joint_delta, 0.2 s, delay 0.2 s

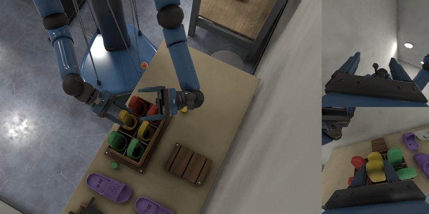R joints -8 15 91 -138 64 -45, 634 -2 201, 51 68 -53, 77 -63 -6, 48. L joints 5 37 40 120 -95 105, 654 78 353, 11 -86 51, -92 11 38, 84. Torso joints 745. Base. Camera 1005 60 1367, -31 7 -95, 21 98 0

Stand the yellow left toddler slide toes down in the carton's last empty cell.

R499489422531432434497 B500500500
